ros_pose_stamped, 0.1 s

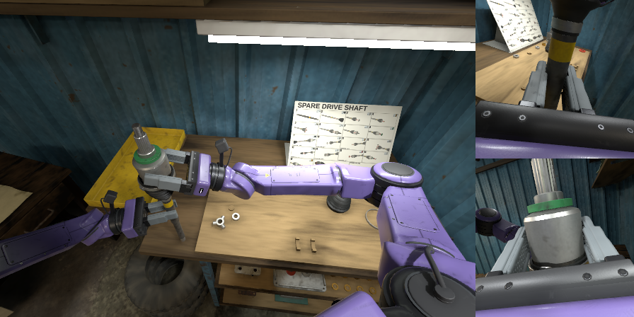R 492 10 370, 31 89 34, 94 -33 0, 69. L 492 9 191, -16 -99 0, -99 16 0, 25. Base. Head -23 45. Camera 124 -32 714, 65 -28 -71, -40 -92 0
right_pose: {position: {x: 0.4915, y: 0.0095, z: 0.3705}, orientation: {x: -0.471, y: -0.332, z: -0.666, w: 0.474}}
right_gripper: {position: 0.0688}
left_pose: {position: {x: 0.4917, y: 0.0089, z: 0.1911}, orientation: {x: 0.459, y: -0.537, z: 0.458, w: 0.540}}
left_gripper: {position: 0.0246}
base: {forward: 0.0000, left: 0.0000, turn_left: 0.000}
head: {pan: -0.409, tilt: 0.785}

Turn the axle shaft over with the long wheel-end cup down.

right_pose: {position: {x: 0.4916, y: 0.0094, z: 0.3739}, orientation: {x: -0.471, y: -0.331, z: -0.666, w: 0.474}}
right_gripper: {position: 0.0592}
left_pose: {position: {x: 0.4931, y: 0.0094, z: 0.1940}, orientation: {x: 0.459, y: -0.538, z: 0.459, w: 0.539}}
left_gripper: {position: 0.0145}
head: {pan: -0.407, tilt: 0.785}
